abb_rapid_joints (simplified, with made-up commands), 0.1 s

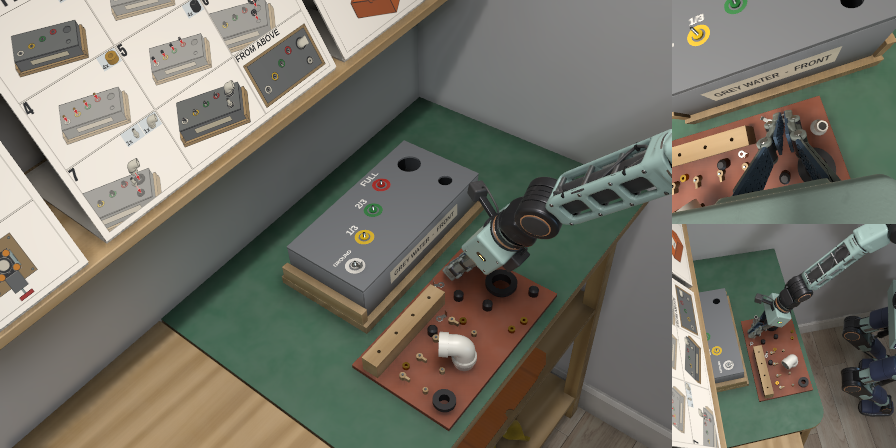R joints -16 28 4 109 -15 11 16, 609 195 836, 51 15 -85, 30 -95 0, 5. Torso joints 229. Base. Camera -103 726 1871, 64 -28 -71, -49 -87 -10
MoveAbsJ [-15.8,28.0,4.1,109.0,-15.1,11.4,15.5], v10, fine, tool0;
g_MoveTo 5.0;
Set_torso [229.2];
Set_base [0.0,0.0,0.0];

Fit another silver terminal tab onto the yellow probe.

MoveAbsJ [-15.4,27.4,4.5,108.9,-15.0,12.0,15.3], v30, fine, tool0;
g_MoveTo 0.0;
